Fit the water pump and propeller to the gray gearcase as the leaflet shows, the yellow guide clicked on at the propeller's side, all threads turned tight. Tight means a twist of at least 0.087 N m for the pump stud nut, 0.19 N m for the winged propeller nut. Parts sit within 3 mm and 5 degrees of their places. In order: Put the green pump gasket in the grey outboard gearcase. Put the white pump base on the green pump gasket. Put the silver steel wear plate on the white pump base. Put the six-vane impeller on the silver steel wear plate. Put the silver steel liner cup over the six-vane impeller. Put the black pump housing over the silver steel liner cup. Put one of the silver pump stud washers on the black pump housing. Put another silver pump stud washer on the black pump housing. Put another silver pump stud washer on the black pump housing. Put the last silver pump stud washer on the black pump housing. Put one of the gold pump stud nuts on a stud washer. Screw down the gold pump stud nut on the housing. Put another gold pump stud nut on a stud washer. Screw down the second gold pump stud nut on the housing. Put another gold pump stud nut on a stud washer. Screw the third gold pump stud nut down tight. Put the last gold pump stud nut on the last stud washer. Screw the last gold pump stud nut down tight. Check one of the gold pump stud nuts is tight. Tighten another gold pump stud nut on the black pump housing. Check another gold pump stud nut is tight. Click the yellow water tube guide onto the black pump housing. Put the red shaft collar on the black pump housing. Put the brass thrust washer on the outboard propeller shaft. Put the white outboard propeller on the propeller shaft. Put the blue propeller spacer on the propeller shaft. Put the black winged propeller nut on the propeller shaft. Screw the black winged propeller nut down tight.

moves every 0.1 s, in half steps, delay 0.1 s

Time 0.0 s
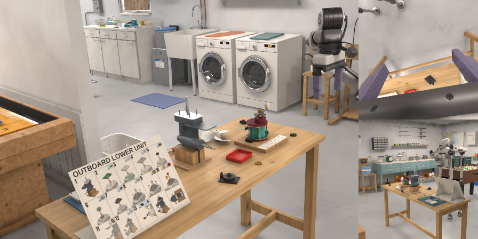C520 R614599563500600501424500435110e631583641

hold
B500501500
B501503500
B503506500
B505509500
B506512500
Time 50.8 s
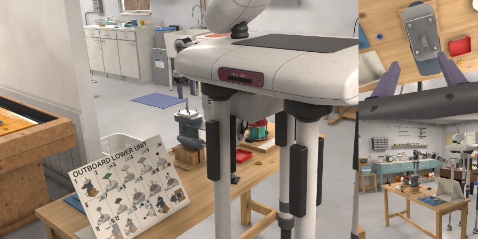C520 R497628692500600500572500569065e565590633

R429450444500506500500
R412510432500506500495
R410560432498506500500
R418582437498506500495
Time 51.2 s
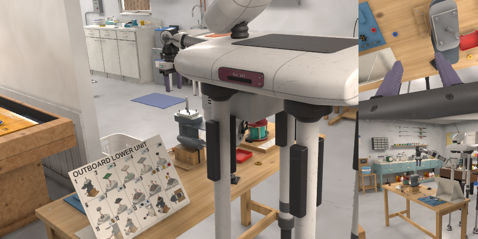C520 R482621680500600501575500566055e558583633

R425596442
R427600444500504502500
R429602444500504502500
R429600444500504502500
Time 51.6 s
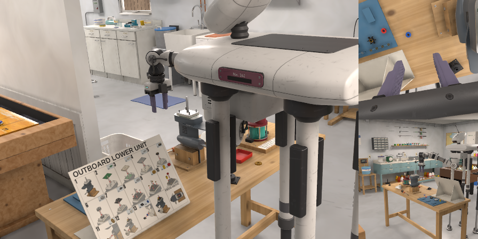C520 R465643666500600500577500563050e551590638

R429600444500504500500
R429600444500504500497
R429602444
R431600444500504502500
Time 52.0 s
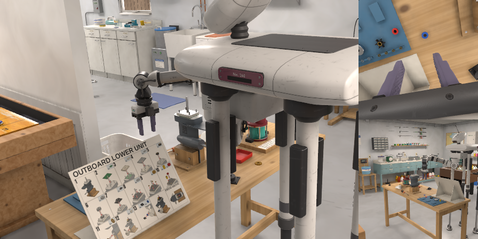C520 R452661656501600500579500561050e543595641

R431600444500504502500
R429600444500504500500e430554513
R428600446500504500500e420562510
R430600446e423560504
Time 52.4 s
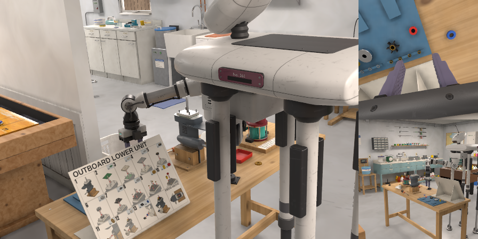C520 R438682644501600500581500559047e529605645

R436596449500504502500
R444590454
R460574468
R476554483
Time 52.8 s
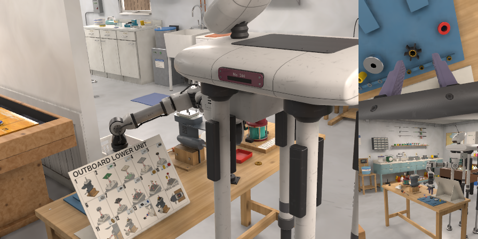C520 R425702634500600499582500557047e514617645

R493528495
R498508498
R500500500
hold
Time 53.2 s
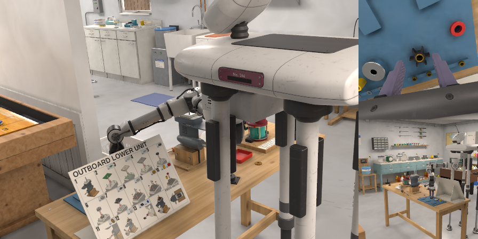C520 R423707633500600500582500557047e510621644

R500502500
R502514500
R504528501
R504532501
R502526500
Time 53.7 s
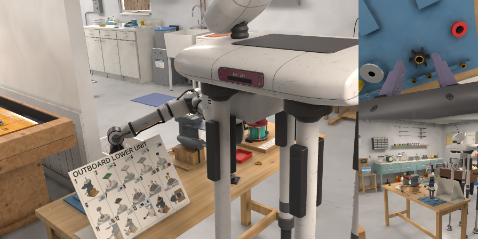C520 R424710633500600500582500557047e510623644

R500514502
hold
R500500500
R500500498500500500497
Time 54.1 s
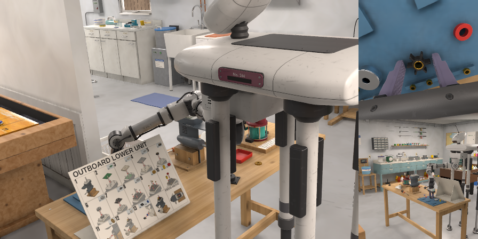C520 R424713633500600500582500557047e509624644

hold
hold
R500500500500500500497
hold
R500500500500500500497
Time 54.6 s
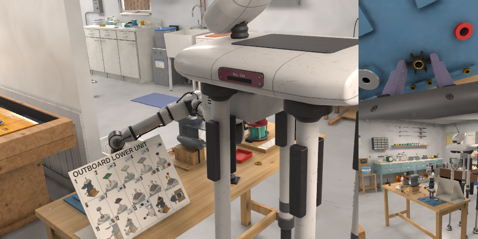C520 R424713633500600500582500557041e509624644

hold
R500500500500500500497
hold
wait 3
R507470507
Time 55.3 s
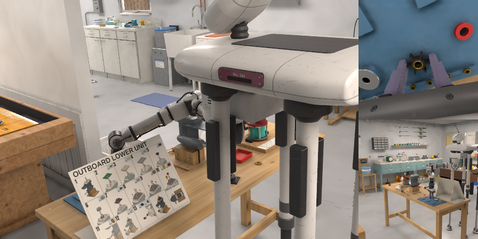C520 R424713633500600500582500557037e509624644

R516438516
R538414535502498500500
R560408550500496500500
R572404564500494500500
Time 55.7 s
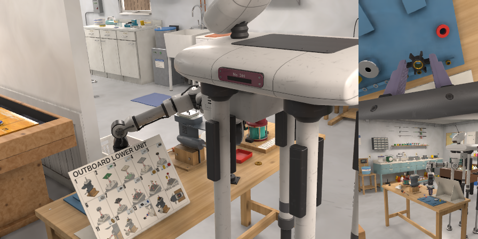C520 R429701638500600500581500558037e515618645

R574406566500494500500
R574408564500494498500
R574408564500496498500
R574406566500496500500
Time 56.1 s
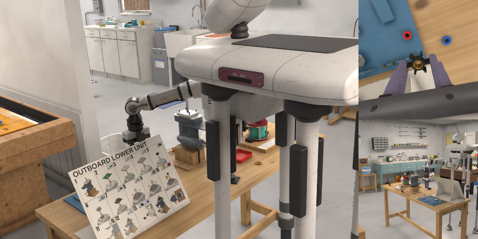C520 R444681651500600500579500561037e532607645

R574408566500494500500
R574408564
R574408564500496498500
R576408567500494498500
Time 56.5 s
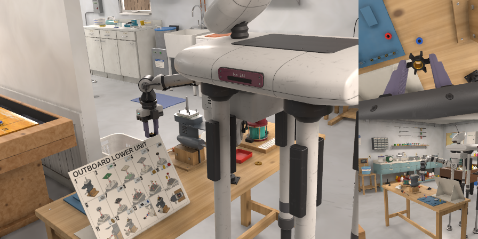C520 R459662665500600500577500564037e546598642

R576408567
R576410567500494500500
R576410567500494500500
R578414569500494498500
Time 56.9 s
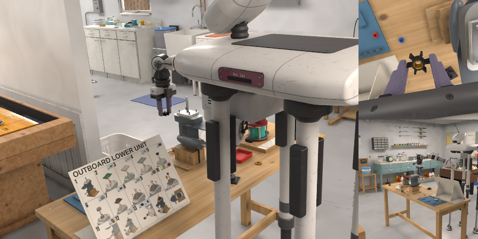C520 R475643678500600500574500567037e555591637

R580418569500494498500
R580436569
R576456567500498500500
R558492550500498498500
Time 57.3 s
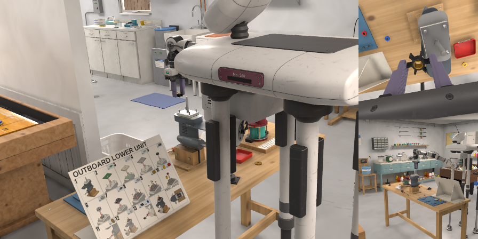C520 R491627693500600500572500570037e559586634

R536518531
R514522514
hold
hold
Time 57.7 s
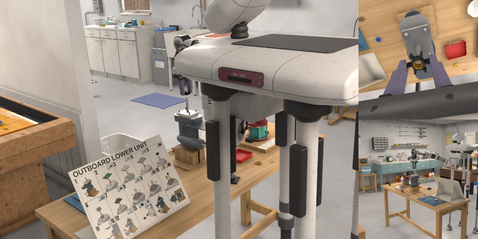C520 R498629699501600500571500570037e560588634

hold
R500508498
R502516498
R502520498
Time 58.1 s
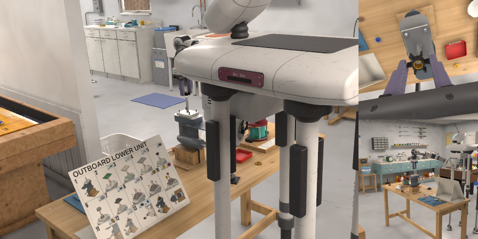C520 R498630698501600500571499570037e560588634

R500516500
R500510500
hold
hold
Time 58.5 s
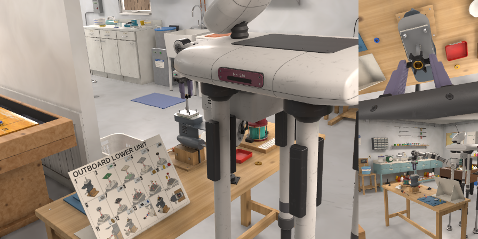C520 R498633698501600500571499570037e561589635

hold
R500516500
R500536500
R500550500
R500552498
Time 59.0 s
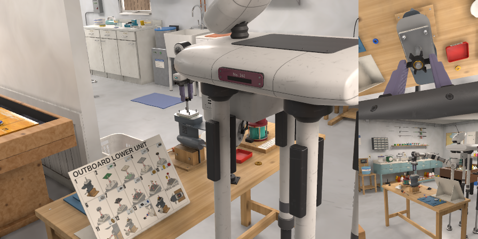C520 R498638698501600500571499570037e562591635

R500552498
R500550500
R498542500
R500530500500500500509
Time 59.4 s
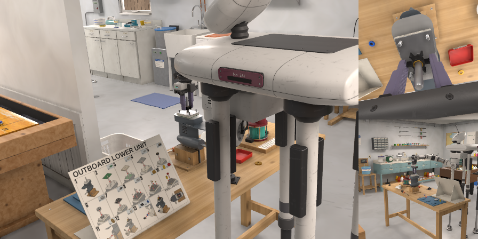C520 R498648698501600500571499570037e564596636

R500516500
hold
hold
R500500500
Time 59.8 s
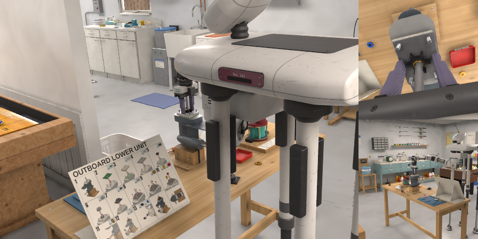C520 R498651698501600500571499570046e564597636

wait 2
R500470500
R500442500500500500508
R500424500
R500422500
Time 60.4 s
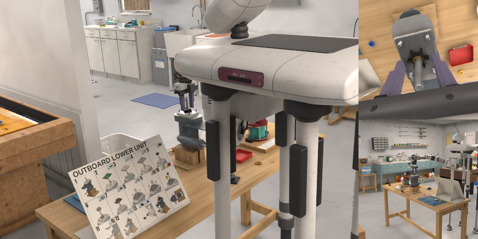C520 R498646698501600500571499570046e563595636

R498402502
R493390495
R464420467500500502500
R431472440
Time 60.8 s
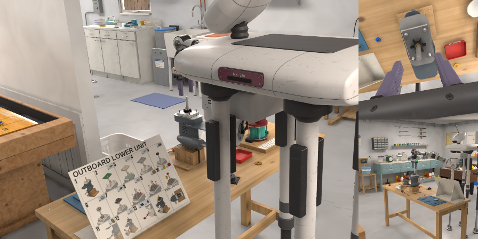C520 R497626698501600500571499570054e559586634

R415524428
R413554428
R415572428
R417576428
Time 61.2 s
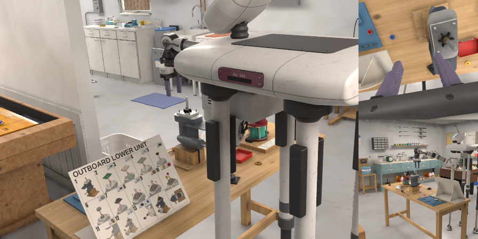C520 R482627685500600500571500570054e556584634

R418578431
R418578431
R418580431
R418578431e450536524
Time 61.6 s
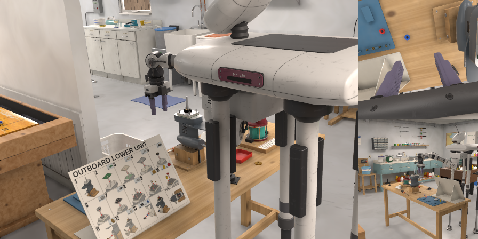C520 R465643670500600500571500570054e550589638

R420578431e445538523
R420580431e437530518
R420578431e429530515
R418578431
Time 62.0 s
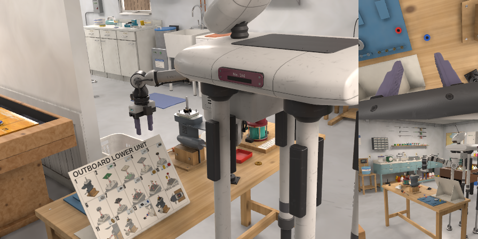C520 R449660656500600500571500570054e539595642

R418578431
R420578431
R420578431
R420578433
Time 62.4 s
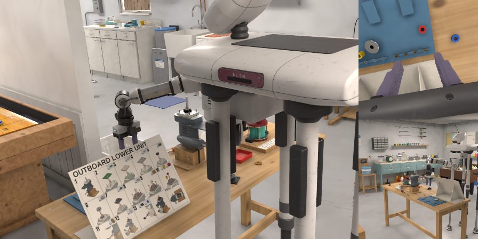C520 R432676641501600500571500570054e522603644

R418580431
R420578431
R426576436500498502500
R437572445
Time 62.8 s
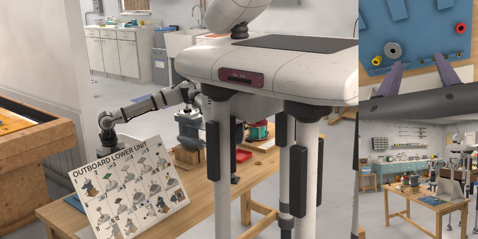C520 R416692627500600500571500570054e503612642

R455562462
R475548478500500500500
R489526490
hold
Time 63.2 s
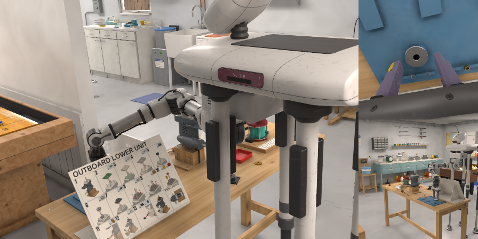C520 R406705618500600500571500571054e491620638

hold
hold
R502514500
R502528500
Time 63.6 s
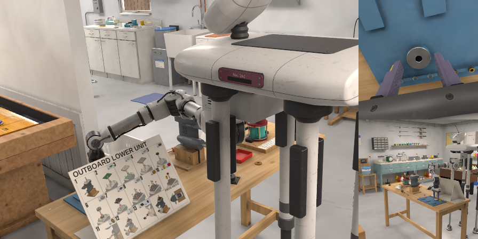C520 R406707618500600500571500571054e490621637

R502532500
R500526500
R500514500
hold
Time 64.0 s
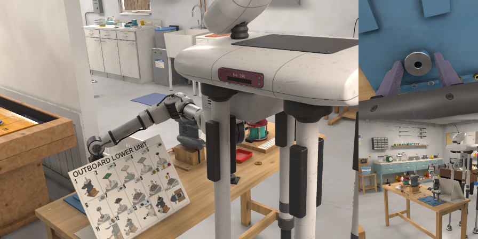C520 R406713618500600500571500571054e490624637

hold
R500500500500500500496
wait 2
R500500500500500500496
hold
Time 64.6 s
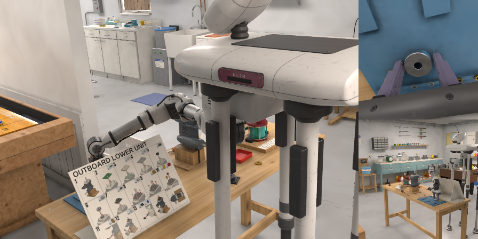C520 R406713618500600500571500571050e490624637

R500500500500500500496
hold
R500500500500500500496
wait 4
R509470507
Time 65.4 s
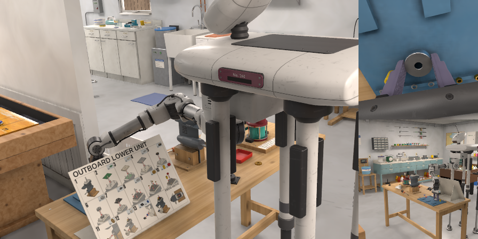C520 R406713618500600500571500571044e490624637

R520438517
R545416540
R567414557
R581412571
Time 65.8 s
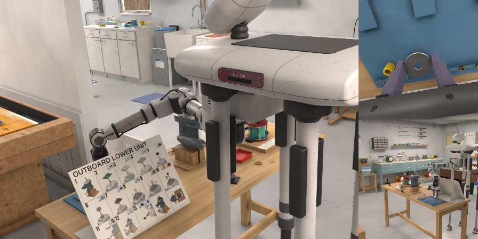C520 R410703621500600500571500571044e496618640

R583414574
R585416574
R583416572
R585416574
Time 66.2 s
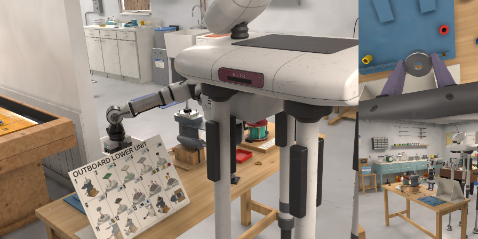C520 R427685636500600500571500571044e516606644

R585416574
R583418574e584468491
R583418572
R583416574
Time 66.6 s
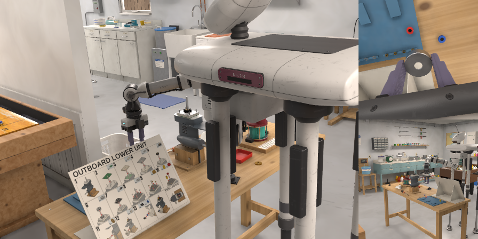C520 R444667652500600500571500571044e535598643

R585416574
R585416574
R585418572
R585418574
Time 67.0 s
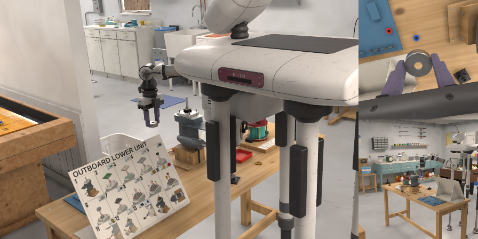C520 R462650667500600500571501571044e549591639

R585420574
R587424576
R589430576
R589446576502502498500
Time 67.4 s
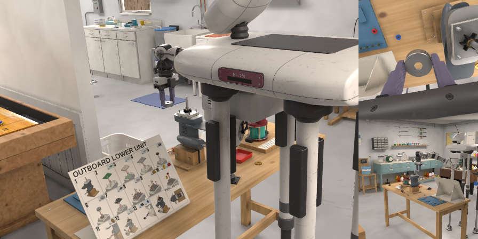C520 R479633682500600499571501571044e556587635

R585468572
R563500555500500498500
R540522536
R516522516
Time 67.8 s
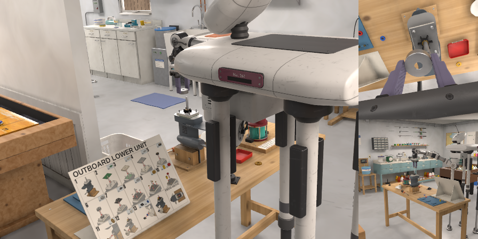C520 R496626696500600500571500570044e559586634

hold
hold
hold
R500510500
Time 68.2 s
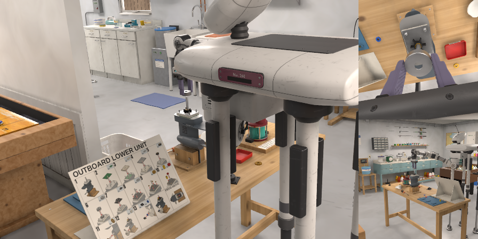C520 R498629698501600500571500571044e560587634

R500520498
R500526498
R498524500
R498522500
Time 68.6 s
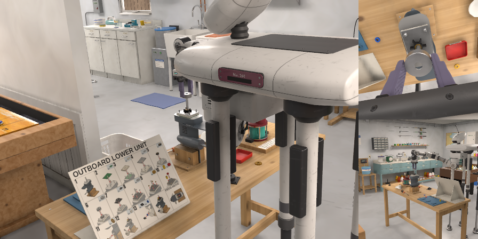C520 R498632698501600500571500570044e561589634

R500518500
R500512500
hold
hold
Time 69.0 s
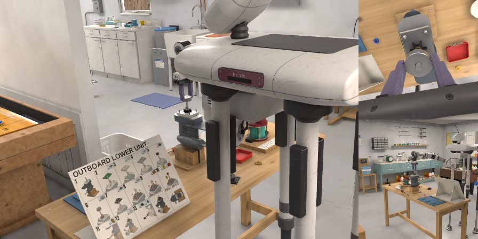C520 R498636699500600500571500570044e561590635

hold
R500520498
R500540498
R500556498
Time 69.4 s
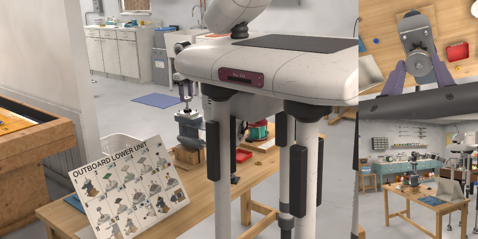C520 R497637699501600500571500570044e562591635

R500556498
R500548498
R500538498500500500510
R500522498
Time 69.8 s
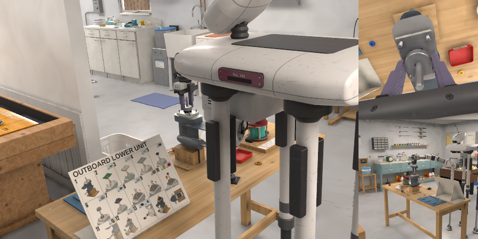C520 R498648699501600500571500570044e563596636

hold
hold
hold
hold
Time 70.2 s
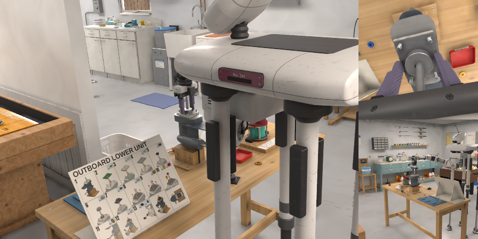C520 R498651698501600500571499571054e564597636

R500470500
R500444498500500500516
R508438489500504500500
R519456476500512500500
